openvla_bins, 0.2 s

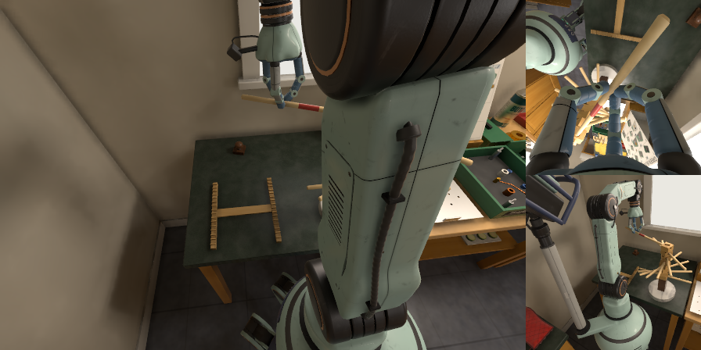R 45 -173 521, 13 74 66, 28 -67 69, 6, tips 0 -15 146, 5 7 142, -6 7 143. Base. Head -52 51. Camera 682, 0 -63 -78

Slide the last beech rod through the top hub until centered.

132 129 127 128 128 128 0 128 128 128 128 128 128 128 128 128 128 128 128 128 128
